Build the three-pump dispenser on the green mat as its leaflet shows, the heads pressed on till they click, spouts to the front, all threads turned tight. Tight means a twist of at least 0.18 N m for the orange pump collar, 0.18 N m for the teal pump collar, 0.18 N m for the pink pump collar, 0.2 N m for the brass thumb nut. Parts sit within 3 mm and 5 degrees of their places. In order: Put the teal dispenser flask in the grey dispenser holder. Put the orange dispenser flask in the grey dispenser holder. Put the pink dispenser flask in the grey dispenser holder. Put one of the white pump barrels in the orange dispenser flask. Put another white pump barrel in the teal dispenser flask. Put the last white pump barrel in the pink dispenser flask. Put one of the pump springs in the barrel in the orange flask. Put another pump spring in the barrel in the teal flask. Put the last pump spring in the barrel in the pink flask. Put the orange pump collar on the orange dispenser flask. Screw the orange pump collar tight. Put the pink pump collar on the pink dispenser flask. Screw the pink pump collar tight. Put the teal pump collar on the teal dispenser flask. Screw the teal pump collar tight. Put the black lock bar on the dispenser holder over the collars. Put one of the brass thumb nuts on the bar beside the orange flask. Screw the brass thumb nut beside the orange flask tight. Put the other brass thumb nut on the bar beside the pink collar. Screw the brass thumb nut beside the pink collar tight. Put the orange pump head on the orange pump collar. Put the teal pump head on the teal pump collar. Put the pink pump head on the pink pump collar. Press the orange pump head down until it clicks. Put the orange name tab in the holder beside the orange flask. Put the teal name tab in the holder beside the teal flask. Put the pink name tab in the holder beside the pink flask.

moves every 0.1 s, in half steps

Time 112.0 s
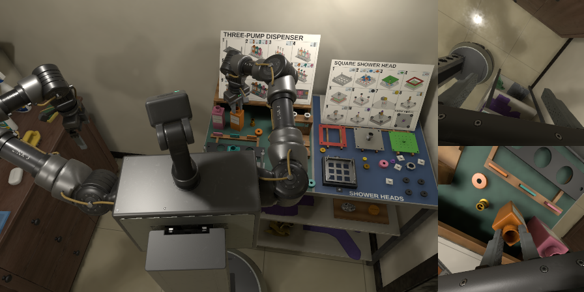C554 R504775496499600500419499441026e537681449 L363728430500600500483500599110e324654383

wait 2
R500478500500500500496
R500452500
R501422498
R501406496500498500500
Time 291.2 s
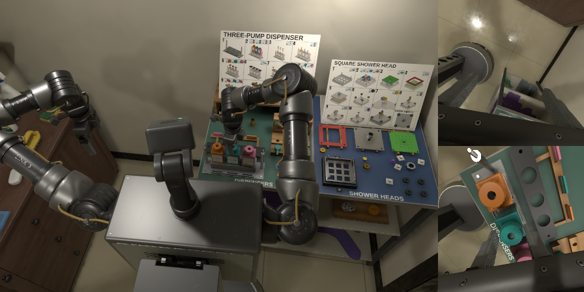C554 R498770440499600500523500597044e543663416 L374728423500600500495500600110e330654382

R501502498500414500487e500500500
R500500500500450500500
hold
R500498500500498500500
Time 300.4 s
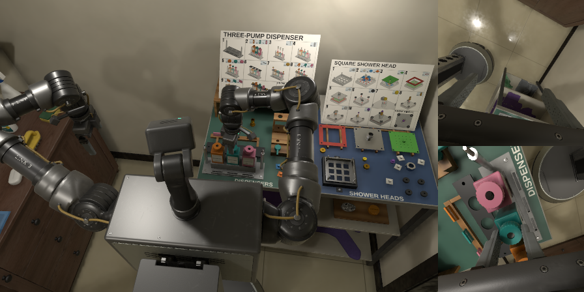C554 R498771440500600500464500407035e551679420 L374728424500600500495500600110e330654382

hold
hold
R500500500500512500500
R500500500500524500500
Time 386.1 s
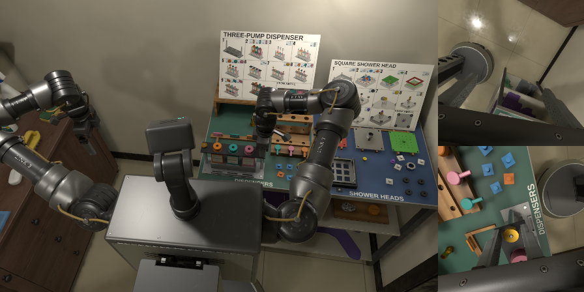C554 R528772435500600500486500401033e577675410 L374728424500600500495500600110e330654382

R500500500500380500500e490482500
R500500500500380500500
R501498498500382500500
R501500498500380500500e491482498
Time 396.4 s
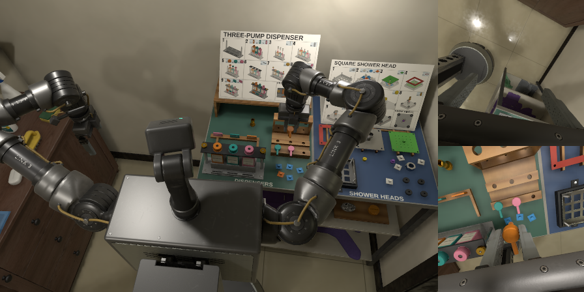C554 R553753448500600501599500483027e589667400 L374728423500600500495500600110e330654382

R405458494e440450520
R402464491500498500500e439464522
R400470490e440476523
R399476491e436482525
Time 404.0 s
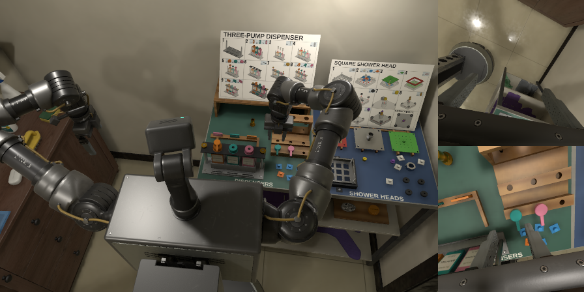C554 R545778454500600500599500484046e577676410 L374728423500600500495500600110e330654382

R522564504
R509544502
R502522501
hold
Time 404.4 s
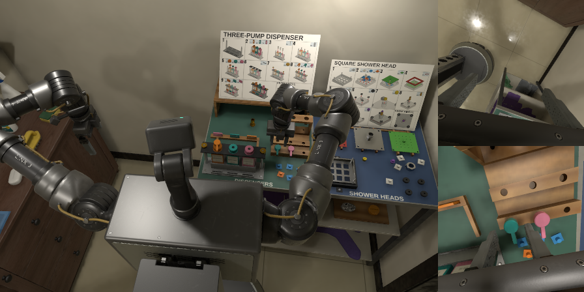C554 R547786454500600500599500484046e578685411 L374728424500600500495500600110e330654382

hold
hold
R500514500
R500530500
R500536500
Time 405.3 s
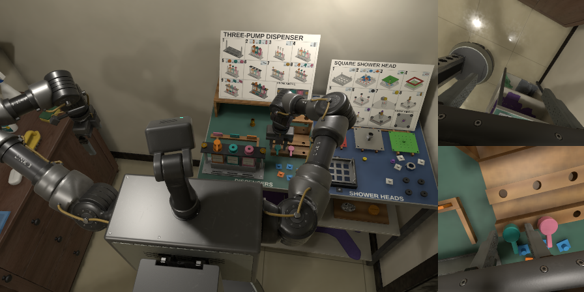C554 R547793454500600500599500484046e577690412 L374728424500600500495500600110e330654382

R500498500500500500475
hold
hold
hold
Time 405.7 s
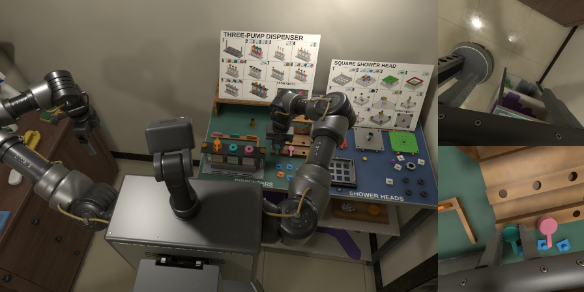C554 R547793454500600500599500484027e577690412 L374728424500600500495500600110e330654382

hold
hold
hold
R500500500500500500494
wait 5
R500480500
R500454500
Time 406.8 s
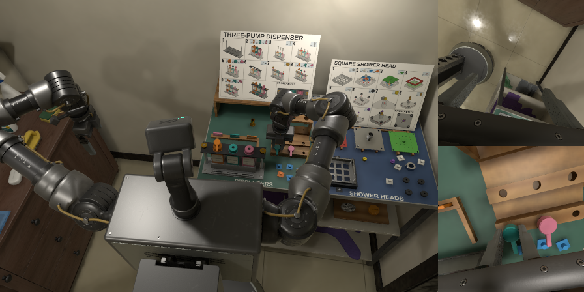C554 R547792454500600500599500484027e578689412 L374728424500600500495500600110e330654382

R498428499
R495410496
R482400494
R466402489e487432490
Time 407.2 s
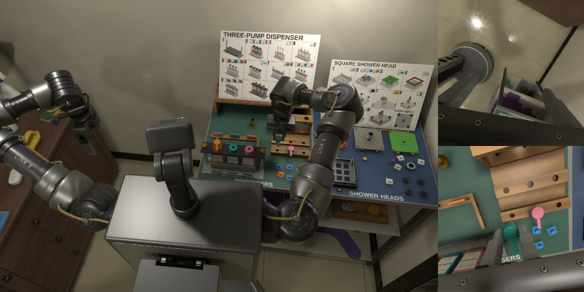C554 R546773454500600501599500484027e579677409 L374728423500600500495500600110e330654382

R448412483e476438495
R433422480e468446499
R422436477
R415444474
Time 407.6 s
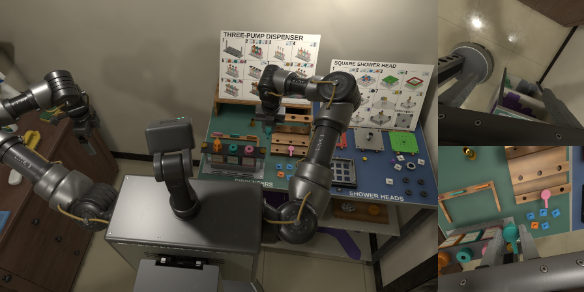C554 R532756450500600500599500484027e573665409 L374728423500600500495500600110e330654382

R409456472
R406464472
R402480471
R406494472
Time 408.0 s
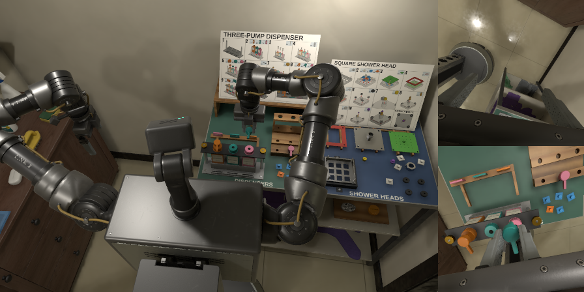C554 R511749444500600500599500484027e560661412 L374728423500600500495500600110e330654382

R422514477
R443530482e458516516
R470536490e476518512
R490528497
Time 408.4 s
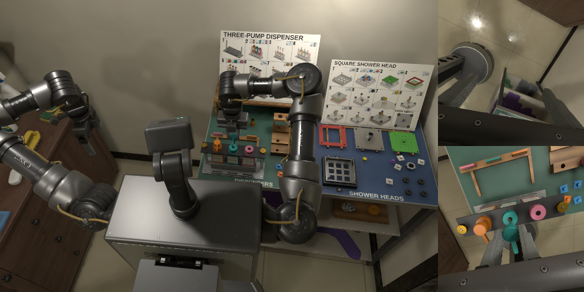C554 R499753440501600500599499484027e551663415 L374728424500600500495500600110e330654382

R498516499
hold
R500500500
hold
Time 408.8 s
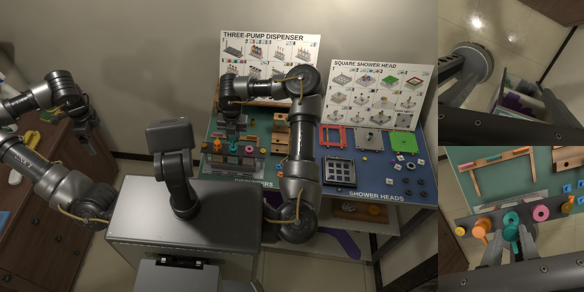C554 R498756440500600500599500484027e550665416 L374728424500600500495500600110e330654382

R500502500
R501512498
R501520498
R500522500
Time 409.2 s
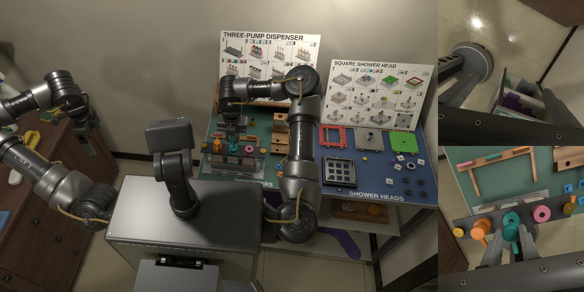C554 R498757440500600500599500484027e550666416 L374728423500600500495500600110e330654382

R500518500
hold
R500502500
hold
hold
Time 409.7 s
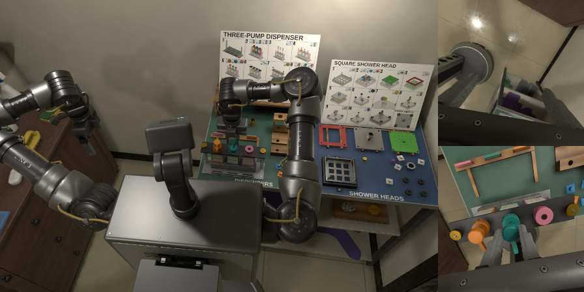C554 R498760440500600500599500484027e550668417 L374728423500600500495500600110e330654382

R500508500
R500518500
R500524500
R500528500
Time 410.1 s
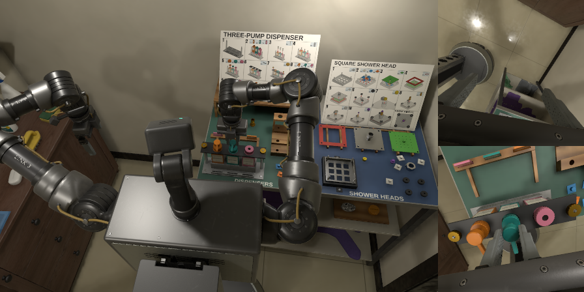C554 R498762440500600500599500484027e550670418 L374728423500600500495500600110e330654382

R500528500
R500532500
R500532500
hold
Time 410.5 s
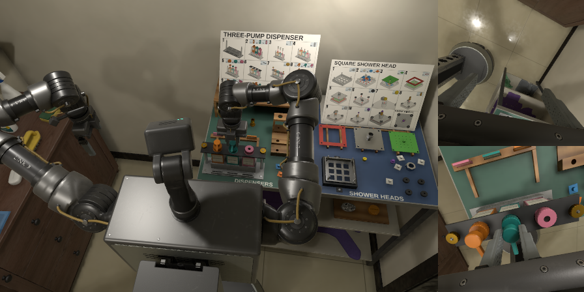C554 R498764440500600501599500484027e550671418 L374728423500600501495499600110e330654382

R502526501
hold
hold
R501506498
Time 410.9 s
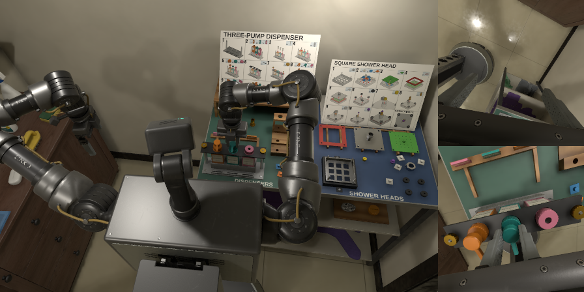C554 R498765440500600500599500484027e550672418 L374728423500600500495500600110e330654382

R500496500
R502494501
hold
hold
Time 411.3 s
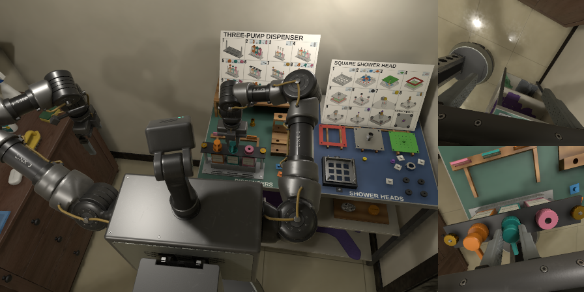C554 R498765440500600500599500484027e550671418 L374728424500600500495500600110e330654382

hold
R501498498
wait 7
R500500500500500500513
hold
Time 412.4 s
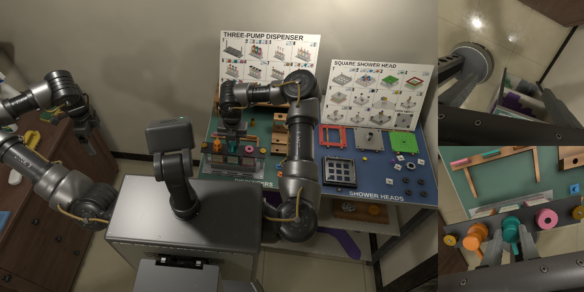C554 R498765440500600500599500484027e550672418 L374728424500600500495500600110e330654382

hold
hold
hold
hold
R501478498
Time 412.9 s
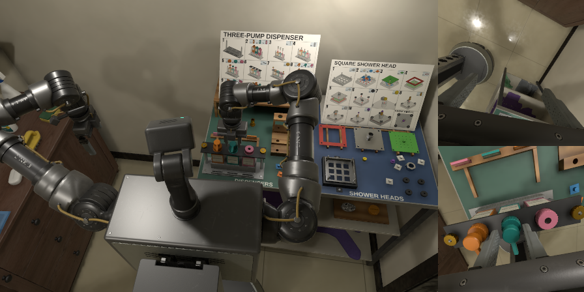C554 R498765440500600500599500484040e550672418 L374728424500600500495500600110e330654382

R501458498
R504458501500502500500
R513472502500502500506
R537486508
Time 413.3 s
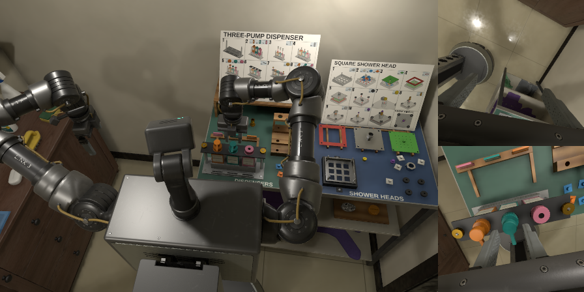C554 R499757440500600500599500483040e552667416 L374728423500600500495500600110e330654382

R562494511
R584500515
R596502519
R600506520
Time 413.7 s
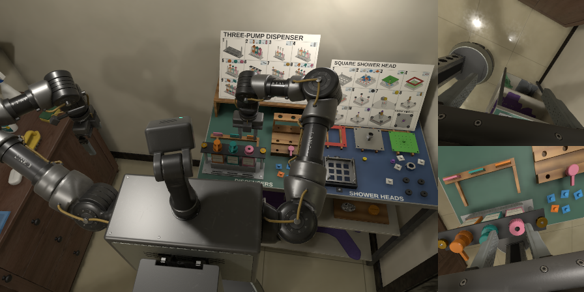C554 R516757443500600500599500483046e565666413 L374728424500600500495500600110e330654382

R601510519e568502473
R598518519500498500500e559504474
R597522520
R596530519
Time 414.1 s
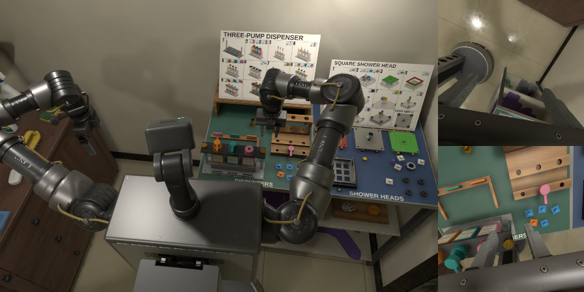C554 R537760447500600500599500484046e578668407 L374728423500600500495500600110e330654382

R591540518
R585554516
R574564515
R556574512
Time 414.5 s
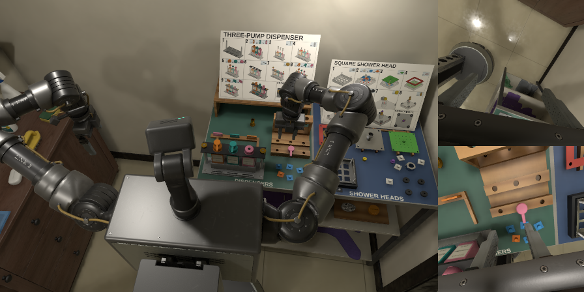C554 R556772451500600500599500484046e587676405 L374728423500600500495500600110e330654382

R538576509
R522564504
R509542502
R503522500
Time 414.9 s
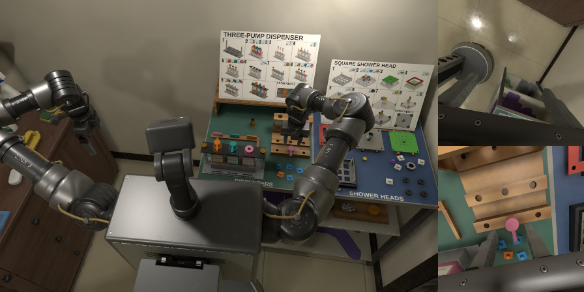C554 R561784452500600500599500484046e588685406 L374728424500600500495500600110e330654382

hold
hold
hold
hold
R500514500
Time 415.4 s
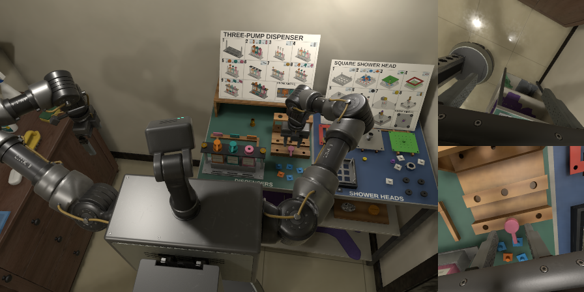C554 R561786452500600500599500484046e588686406 L374728423500600500495500600110e330654382

R500530500500502500500
R501536498
R501530498e494512505
R500516500e495504504
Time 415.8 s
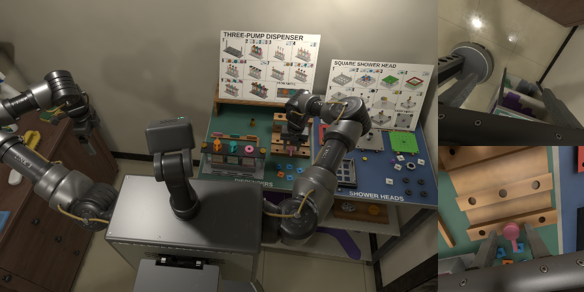C554 R562793452500600500599500484046e587690407 L374728424500600500495500600110e330654382

R500504500
hold
R500500500500500500476
hold
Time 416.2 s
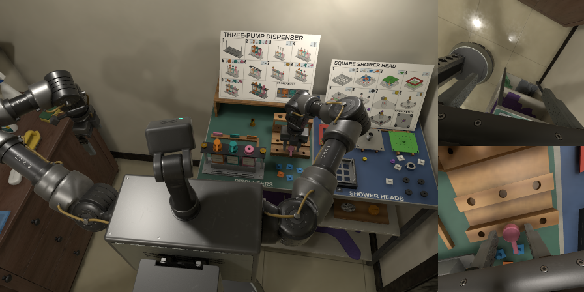C554 R562793452500600500599500483046e587690407 L374728423500600500495500600110e330654382

hold
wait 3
R500500500500500500494
hold
hold
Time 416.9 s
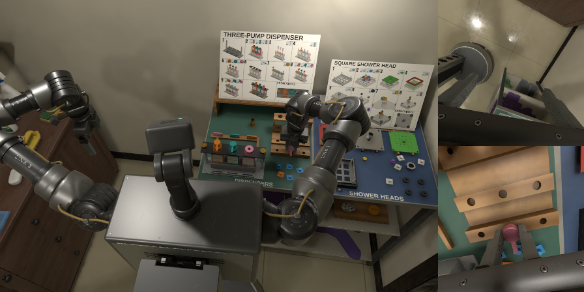C554 R562793452500600500599500484027e587690407 L374728424500600500495500600110e330654382

R500478500
R500454500
R498428499
R495412496
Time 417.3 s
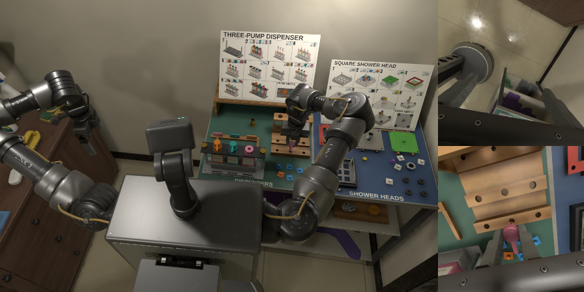C554 R561782452500600500599500483027e588684405 L374728424500600500495500600110e330654382

R485402494
R468404489
R452412484
R436422479e476444499
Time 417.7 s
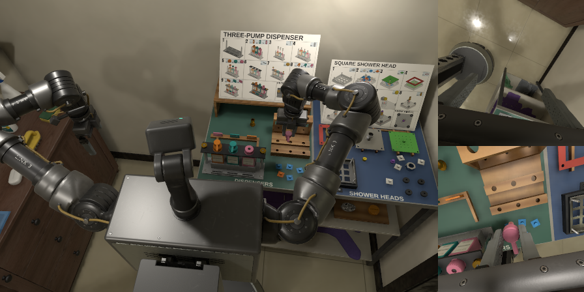C554 R553762449500600500599500483027e587672403 L374728423500600500495500600110e330654382

R425434476e466450505
R418444473500498500500
R410454470
R407464470
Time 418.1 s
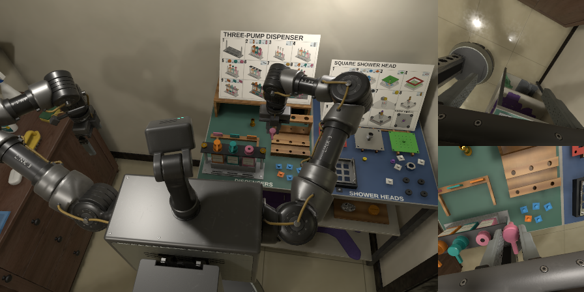C554 R535750443500600501599500484027e580662404 L374728423500600500495500600110e330654382

R404478471
R407494470
R424516475
R446532482e462514521
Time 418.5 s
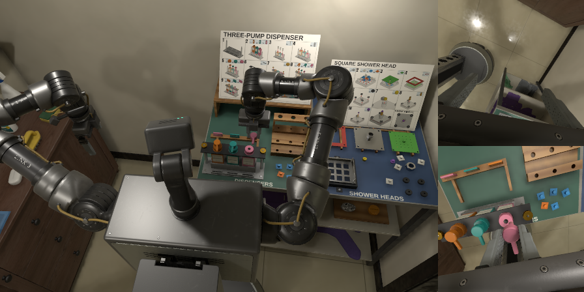C554 R517751438501600500599500484027e569661409 L374728423500600500495500600110e330654382

R470534490
R491528496
R498516499
hold
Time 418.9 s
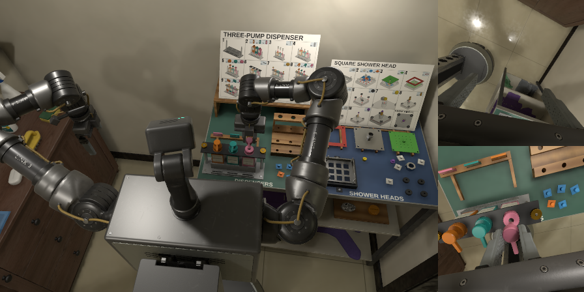C554 R514756437500600500599500484027e566664412 L374728424500600500495500600110e330654382

R500500500
hold
R500502500
R502512501
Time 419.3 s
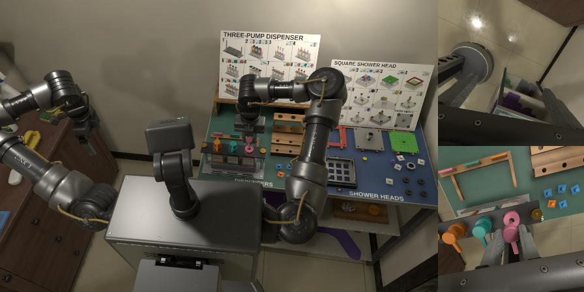C554 R514756437500600500599500484027e566664412 L374728423500600500495500600110e330654382

R502520501500502500500
R502522501
R500516500
R501510498
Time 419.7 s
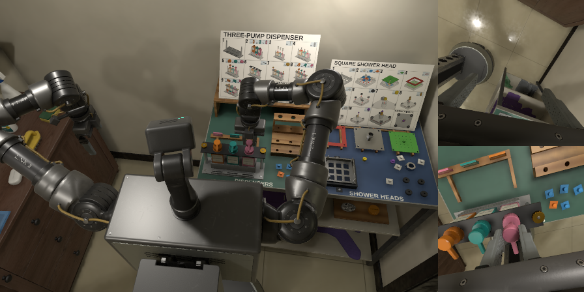C554 R514760437500600500599500483027e565667413 L374728424500600500495500600110e330654382

hold
R500500500
hold
hold
R500508500
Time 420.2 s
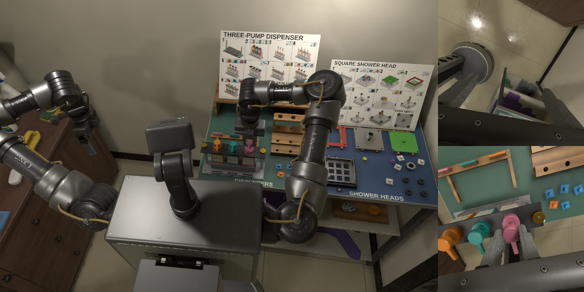C554 R515760437500600500599500483027e566668413 L374728423500600500495500600110e330654382

R500516500
R500522500
R500526500
R500526500
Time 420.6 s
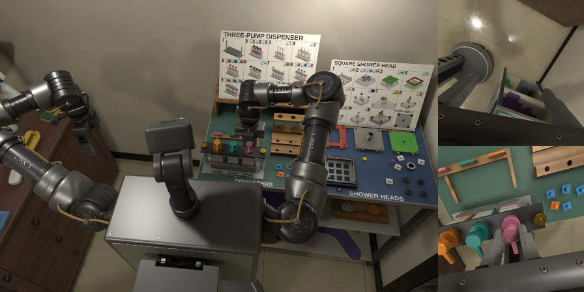C554 R514763437500600500599500483027e565670414 L374728423500600500495500600110e330654382

R500530500
R500528500
hold
hold
R501514498
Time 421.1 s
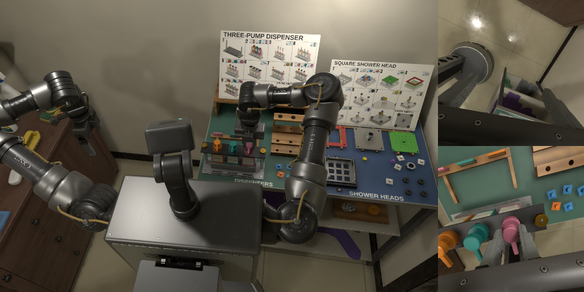C554 R514765437500600501599500483027e565671414 L374728423500600500495500600110e330654382

R500508500
R500502500
R500498500
R501496498
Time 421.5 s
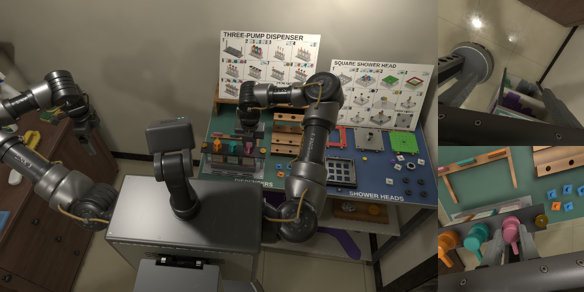C554 R514765437500600500599500484027e565671414 L374728424500600500495500600110e330654382

hold
hold
R500496500500500500513
hold
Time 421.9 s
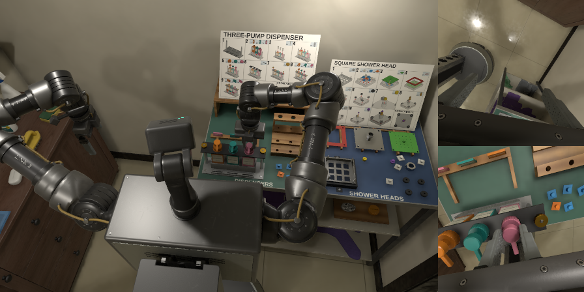C554 R514764437500600501599500483036e566671414 L374728424500600500495500600110e330654382

hold
hold
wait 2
R498480499500498500500
R493458500500496500506
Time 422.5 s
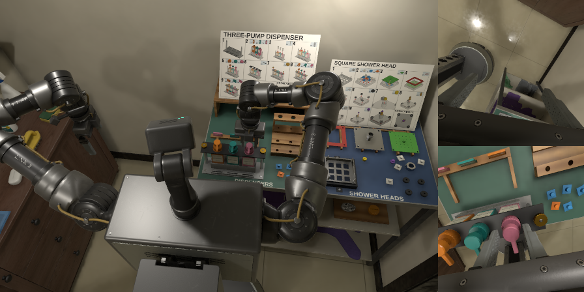C554 R514763437500600500599500484040e566670413 L374728424500600500495500600110e330654382

R479436502500494500500
R461426506500492500500e463446492
R436434509498492499500e441450498
R416452512500490500500e422468507
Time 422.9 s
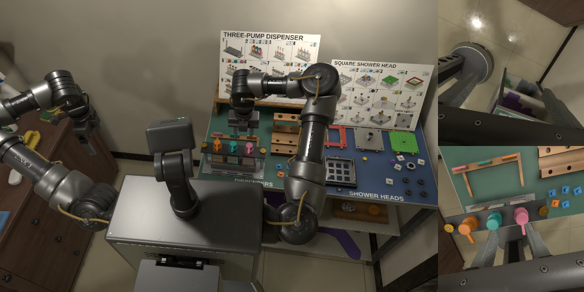C554 R506748439500600500599500489046e558660412 L374728423500600500495500600110e330654382

R406480515500490500500e412490514
R406506515500492500500e410508517
R420534513500492500500e421526518
R440552510500492500500e437536518
